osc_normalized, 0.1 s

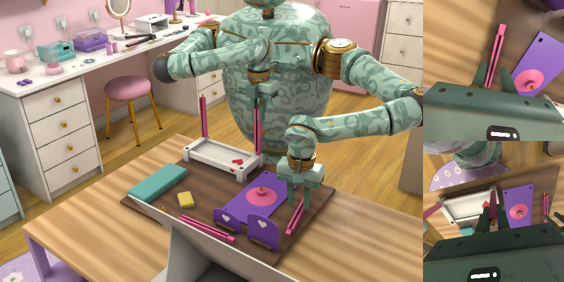R 291 96 954, 2 1 -100, -1 100 1, 15. L 451 323 829, -1 0 -100, 16 -99 0, 30. Base. Camera 1234 686 1501, -67 -56 -49, -61 79 -5

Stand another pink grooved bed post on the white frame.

[0.000, 0.000, -0.019, 0.000, 0.000, 0.000, 1.00, 0.000, 0.000, 0.000, 0.000, 0.000, 0.000, 0.45, 0.000, 0.000, 0.000]
